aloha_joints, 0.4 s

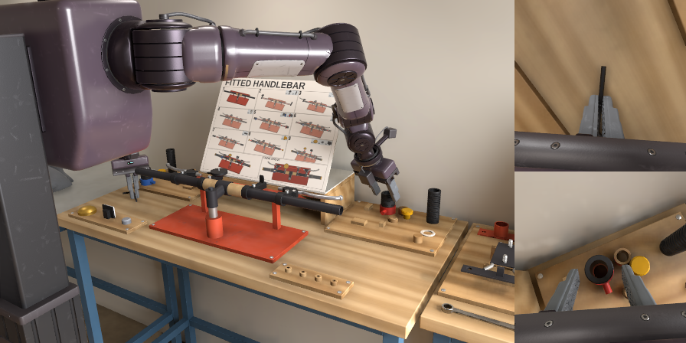R joints 88 41 -124 64 -35 -11 -42, 699 -380 59, 49 -17 -86, -33 -94 0, 53. L joints 75 57 -104 79 -63 3 166, 484 362 4, -7 -9 -99, -81 59 1, 5. Torso joints 810. Base. Camera -479 -784 545, 78 54 -32, 55 -83 -5
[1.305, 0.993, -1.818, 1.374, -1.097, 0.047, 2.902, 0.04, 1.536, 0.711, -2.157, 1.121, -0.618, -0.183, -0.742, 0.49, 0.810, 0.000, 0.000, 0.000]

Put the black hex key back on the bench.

[1.303, 0.994, -1.818, 1.373, -1.094, 0.046, 2.902, 0.00, 1.460, 0.675, -2.104, 1.013, -0.595, -0.160, -0.795, 0.49, 0.811, 0.000, 0.000, 0.000]
